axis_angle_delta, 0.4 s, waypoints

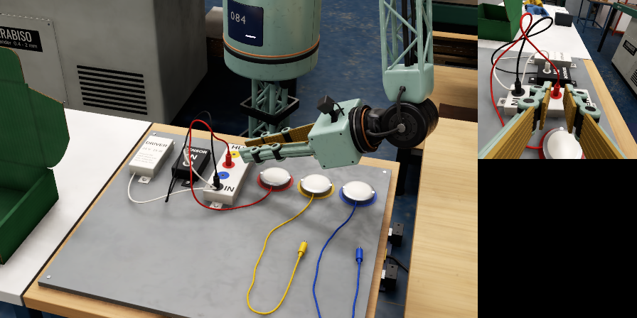R 596 371 85, 21 -88 -44, -97 -24 2, 22. Base. Camera 1480 1013 853, -64 -49 -59, -61 80 -1

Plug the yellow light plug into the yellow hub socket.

position: 0.5 5.8 5.7; rotation: 0.41 0.70 0.59 24.1
base: 0.0 0.0 0.0
